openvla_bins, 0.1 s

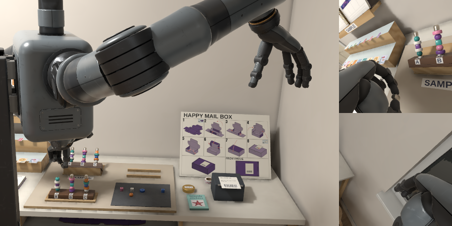R 243 -73 910, -5 96 28, 91 -7 40, 96, tips 17 -13 122, 29 106 123, 6 107 125, -18 107 121. L -441 220 1611, -4 96 28, 71 23 -67, 1, tips 17 -33 107, 25 -57 108, 6 -44 66, -13 -41 59. Base. Camera 782, 5 -96 -28

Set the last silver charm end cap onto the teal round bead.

128 128 128 128 128 128 255 128 128 128 128 128 128 128 128 128 128 128 128 130 124 113 128 143 132 0 128 128 128 128 128 128 128 128 128 128 127 127 128 128 128
